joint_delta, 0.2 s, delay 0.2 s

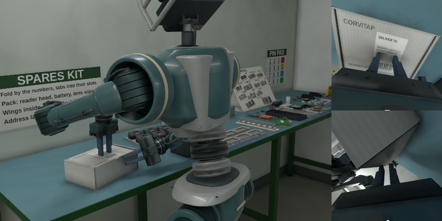R joints 43 59 -101 118 -109 -20 -97, 330 -55 868, 42 89 -19, -41 -1 -91, 15. L joints 70 10 -84 90 68 -92 79, 422 -30 894, 3 0 -100, 0 -100 0, 34. Torso joints 424. Base. Camera -517 907 1346, 56 -80 -22, -82 -57 -2

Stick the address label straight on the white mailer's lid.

R497496508498515507491499 L478513494570497488558500 B500500500
